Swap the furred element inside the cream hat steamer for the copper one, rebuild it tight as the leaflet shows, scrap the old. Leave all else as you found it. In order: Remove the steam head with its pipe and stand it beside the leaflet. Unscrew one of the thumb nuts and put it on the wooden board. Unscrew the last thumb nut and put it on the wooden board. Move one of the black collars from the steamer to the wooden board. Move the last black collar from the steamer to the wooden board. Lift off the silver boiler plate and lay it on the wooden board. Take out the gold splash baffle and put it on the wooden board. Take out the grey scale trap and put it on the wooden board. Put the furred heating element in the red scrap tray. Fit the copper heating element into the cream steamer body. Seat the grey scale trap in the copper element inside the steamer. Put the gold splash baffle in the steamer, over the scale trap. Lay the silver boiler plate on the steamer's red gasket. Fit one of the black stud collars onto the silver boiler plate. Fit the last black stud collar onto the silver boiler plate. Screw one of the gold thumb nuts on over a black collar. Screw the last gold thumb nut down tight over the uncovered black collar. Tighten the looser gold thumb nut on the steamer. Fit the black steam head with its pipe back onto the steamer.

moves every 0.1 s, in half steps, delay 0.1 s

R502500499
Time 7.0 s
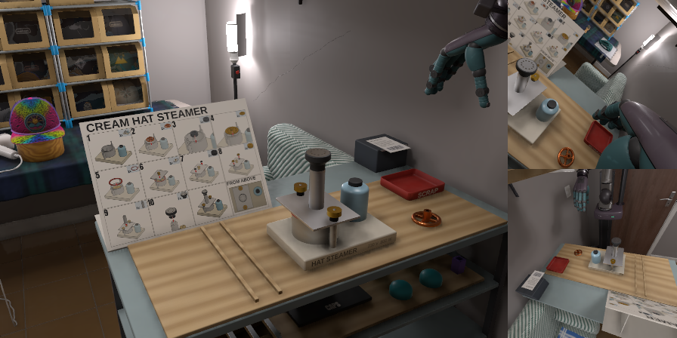C524 R593558466500600500448500585096t515488623i521606624m504606625r487607622l472604602e630490360

B505500500
B518500500
B534500499
B545500499
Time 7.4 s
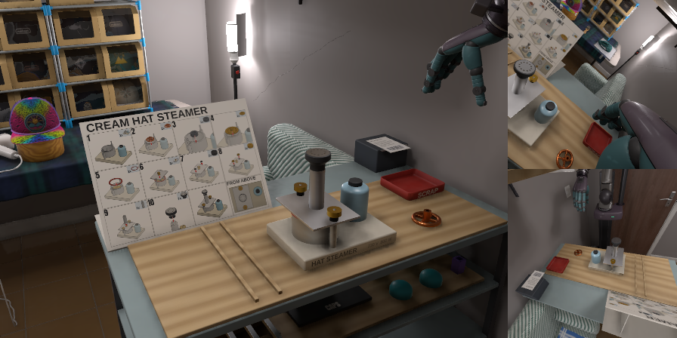C524 R592557469500600501448499585096t515488623i521606624m504606625r487607622l472604602e629490362

B545500499
B536500500
B520500500
hold
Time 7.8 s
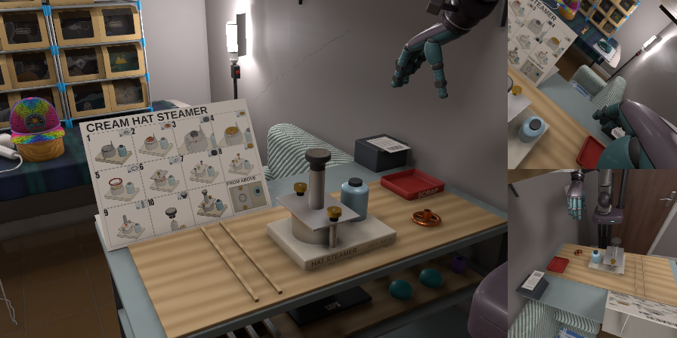C524 R581558486500600500448501586096t515488623i521606624m504606625r487607622l472604602e620490378

hold
hold
hold
hold
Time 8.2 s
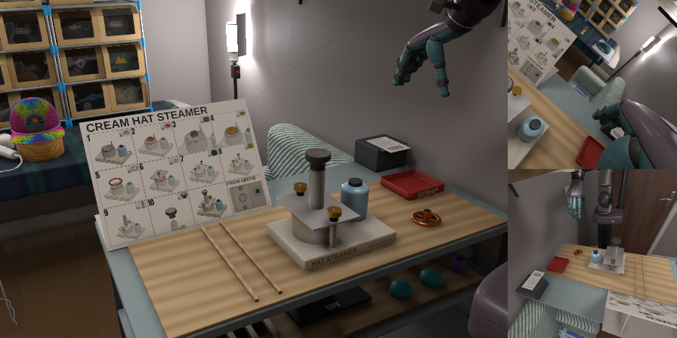C524 R582558485500600500448500586096t515488623i521606624m504606625r487607622l472604602e619490378

hold
hold
hold
R502504499
R502514499e500514500
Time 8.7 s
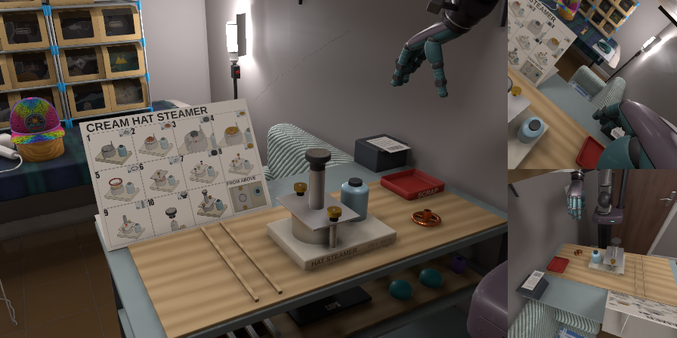C524 R582558485500600500448500586096t515488623i521606624m504606625r487607622l472604602e619490379

R502530499e500532500
R502546499e500548500
R502558499e501554502
R502564499e499554503
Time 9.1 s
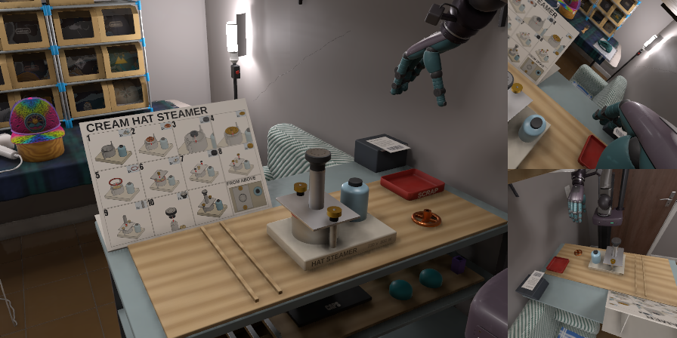C524 R582564485500600500448500586096t515488623i521606624m504606625r487607622l472604602e619494379

R502560499e499552503
R502554499e500552500
R502550499e500552500
R502550499e500552500
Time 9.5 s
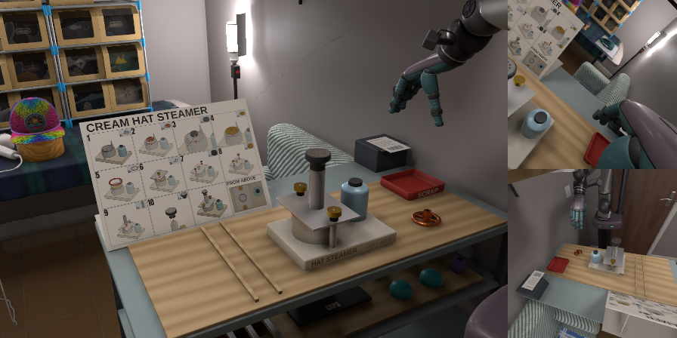C524 R582574485500600500448500586096t515488623i521606624m504606625r487607622l472604602e619503379

R502552499e500552500
R502552499e500552500
R502552499e500552500
R502550499e500552500
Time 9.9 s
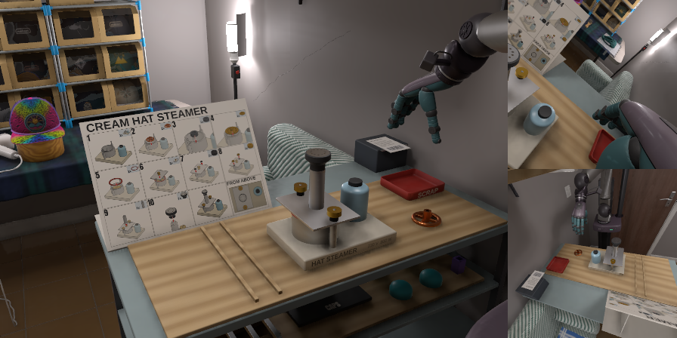C524 R582583485500600500448500586096t515488623i521606624m504606625r487607622l472604602e619512379

R502544499e499552498
R502532499e501546497
hold
hold
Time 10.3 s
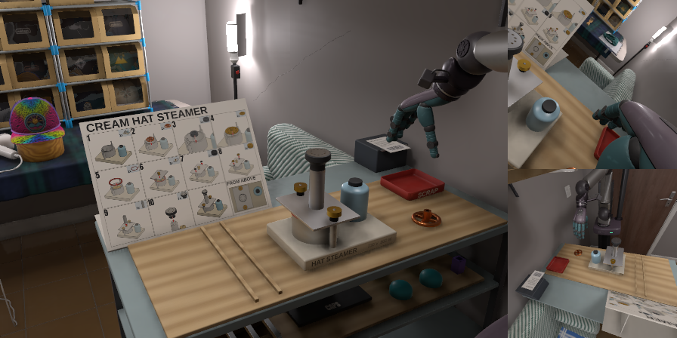C524 R582590485500600500448500586096t515488623i521606624m504606625r487607622l472604602e619521379

hold
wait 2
Rr500497501
Ri501500500m501500500r500476499l501488505
Ri502500500m502500500r501442481l505457504
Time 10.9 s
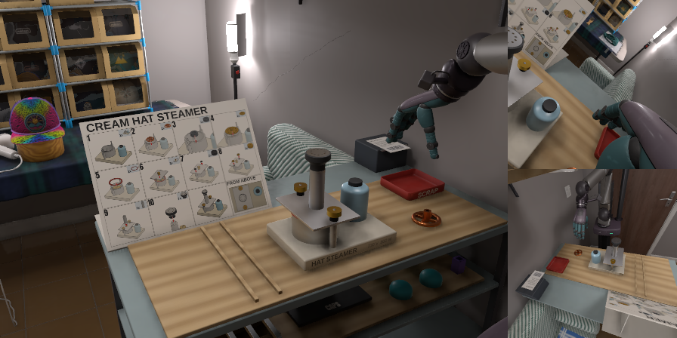C524 R582590485500600500448500586096t515488623i521606624m504606625r487606622l472604602e619522379

Rr502440455l507437481
Ri502500500r502461450l505449456
Rl503477457
Rr501499488
